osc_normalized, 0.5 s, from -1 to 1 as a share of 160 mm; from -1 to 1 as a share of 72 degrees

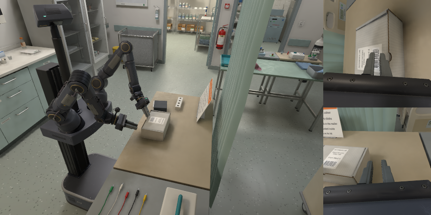R 479 -36 987, 88 31 -37, 33 -94 0, 18. L 471 178 937, 64 -47 -61, -68 0 -73, 10. Base. Camera 946 -900 1771, -27 79 -55, 94 34 3

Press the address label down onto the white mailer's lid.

[0.000, 0.000, 0.000, 0.000, 0.000, 0.000, 0.67, 0.215, 0.003, -0.064, 0.162, -0.120, -0.158, 0.81, 0.000, 0.000, 0.000]
